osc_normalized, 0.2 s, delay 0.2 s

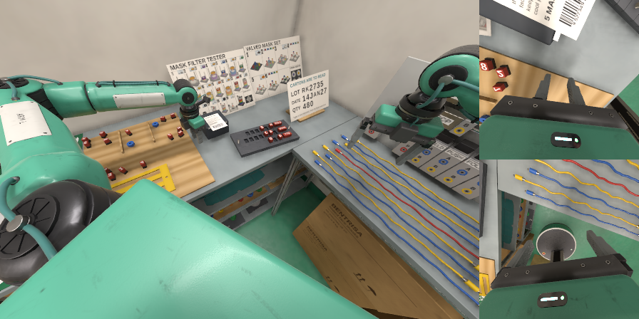R 560 -141 232, 0 0 -100, 0 -100 0, 110. L 479 456 72, -1 -1 -100, -31 -95 1, 35. Base. Head 29 51. Camera 121 39 562, 55 31 -78, 49 -87 0

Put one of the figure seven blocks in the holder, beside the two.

[0.000, 0.000, 0.000, 0.000, 0.000, 0.000, -1.00, -0.039, 0.333, -0.004, -0.001, 0.002, 0.097, 0.37, 0.000, 0.000, 0.000, 0.000, 0.000]
